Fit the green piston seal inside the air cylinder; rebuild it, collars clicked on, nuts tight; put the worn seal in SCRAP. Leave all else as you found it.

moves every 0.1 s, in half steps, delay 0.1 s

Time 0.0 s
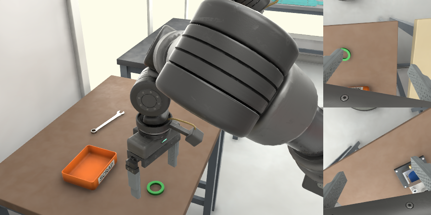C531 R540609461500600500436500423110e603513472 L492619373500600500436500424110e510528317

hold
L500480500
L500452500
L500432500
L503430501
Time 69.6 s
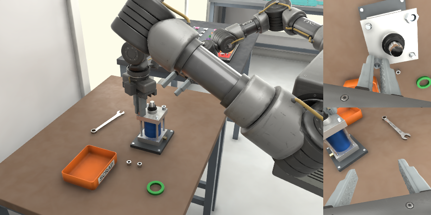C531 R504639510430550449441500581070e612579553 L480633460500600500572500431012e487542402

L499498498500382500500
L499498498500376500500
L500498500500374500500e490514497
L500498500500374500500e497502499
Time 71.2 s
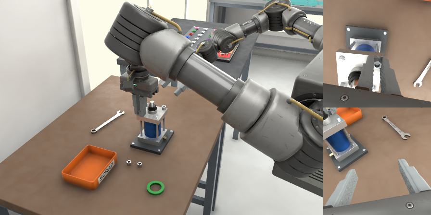C531 R504639510430550449441500581070e612579553 L480633460500600500409500540012e484547400

L500498500500376500500e501500502
L500498500500380500500e503496501
L500498500500396500500
L500500500500434500500
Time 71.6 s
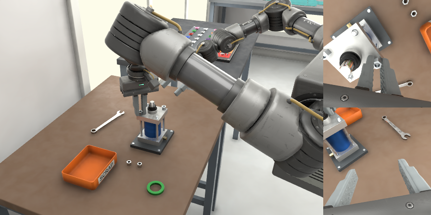C531 R504639510430550449441500581070e612579553 L480633460500600500410500457012e484547401

hold
hold
hold
L500500500500508500510
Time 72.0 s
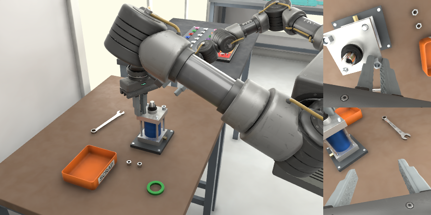C531 R504639510430550449441500581070e612579553 L480633460500600500420500441012e483548401

L500500500500520500509
L500500500500548500500e509486501
L500500500500580500500
L500498500500604500500
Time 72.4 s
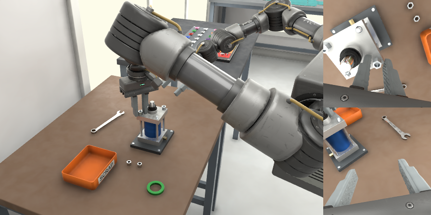C531 R504639510430550449441500581070e612579553 L480633460500600500408500461021e484547401

L500498500500618500500
L499500498500624500500e516474503
L499500498500624500500
L500498500500626500500e507488502
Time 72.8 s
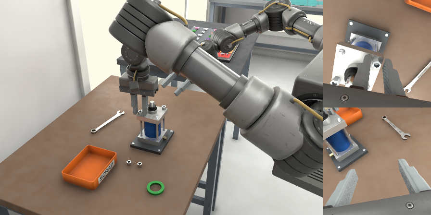C531 R504639510430550449441500581070e612579553 L479633460500600500409500542021e487543401

L502498499500626500500
L500500500500628500500e500500500
L500500500500626500500e498504501
L500500500500626500500
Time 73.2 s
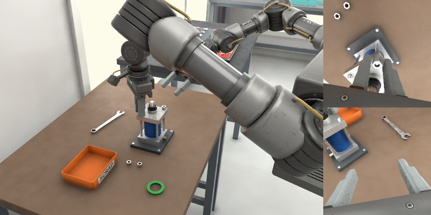C531 R504639510430550449441500581070e612579553 L480633460500600500476500597021e488540401

L500500500500624500500e500500500
L502500499500626500500
L500500500500626500500e495506498
L500498500500628500500e497504497
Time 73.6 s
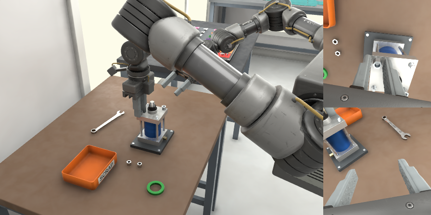C531 R504639510430550449441500581070e612579553 L480633460500600500560500580021e488541402

L499500498500626500500
L499500498500628500500e502496499
L501498502500626500500e500500500
L500500500500626500500e496506499
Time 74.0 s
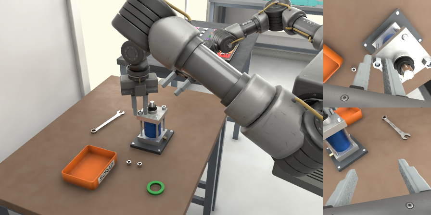C531 R504639510430550449441500581070e612579553 L480633460500600500600500504021e488540402

L500500500500626500500
L500500500500626500500e499500498
L502500499500624500500e500502500
L499500498500620500500e496506499
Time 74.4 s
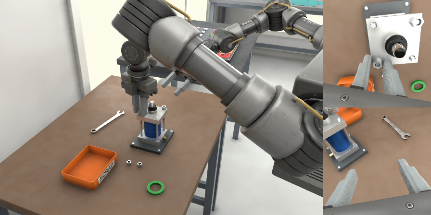C531 R504639510430550449441500581070e612579553 L480633460500600500567500426021e488540402

L500500500500606500500
L500500500500566500500
L502500499500528500500
hold
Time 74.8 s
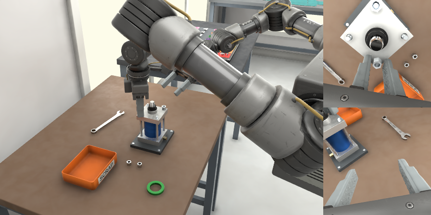C531 R504639510430550449441500581070e612579553 L480633460500600500513500401021e488540402

hold
hold
L500500500500500500479
hold
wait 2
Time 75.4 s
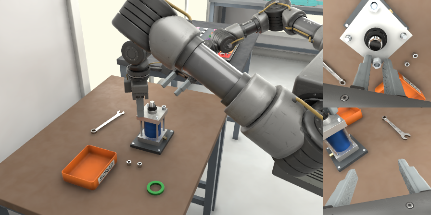C531 R504639510430550449441500581070e612579553 L480633460500600500511500401014e488540402

hold
hold
hold
hold
L500498500500464500500
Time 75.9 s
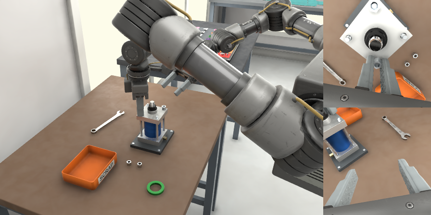C531 R504639510430550449441500581070e612579553 L480633460500600500511500401012e488540402

L498498501500426500500
L498498501500400500500
L498498501500390500500
L498498501500384500500
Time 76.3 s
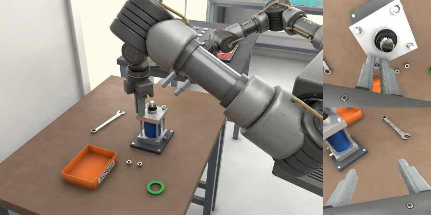C531 R504639510430550449441500581070e612579553 L480633460500600500551500414012e487543401

L498498501500382500500
L498498501500384500500e490516497
L498498501500382500500e497504499
L498498501500382500500e499500498
